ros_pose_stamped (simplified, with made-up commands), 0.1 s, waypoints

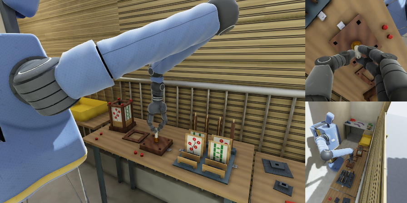R 614 -106 114, -5 2 -100, -86 50 5, 1, tips 0 -13 176, 15 13 178, -15 10 178. Base. Camera -55 -762 595, 67 68 -31, 70 -71 -4
pose: {position: {x: 0.6140, y: -0.1058, z: 0.1143}, orientation: {x: 0.499, y: -0.866, z: -0.022, w: 0.014}}
gripper: {position: 0.0014}
thumb: {thumb_x: 0.0000, thumb_y: -0.0127, thumb_z: 0.1759}
index: {index_x: 0.0152, index_y: 0.0129, index_z: 0.1778}
middle: {middle_x: -0.0152, middle_y: 0.0096, middle_z: 0.1779}
base: {forward: 0.0000, left: 0.0000, turn_left: 0.000}

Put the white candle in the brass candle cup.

pose: {position: {x: 0.6142, y: -0.1058, z: 0.1046}, orientation: {x: 0.496, y: -0.868, z: -0.023, w: 0.011}}
gripper: {position: 0.0000}
thumb: {thumb_x: 0.0000, thumb_y: -0.0077, thumb_z: 0.1740}
index: {index_x: 0.0152, index_y: 0.0075, index_z: 0.1758}
middle: {middle_x: -0.0152, middle_y: 0.0070, middle_z: 0.1770}
base: {forward: -0.0001, left: 0.0006, turn_left: 0.000}
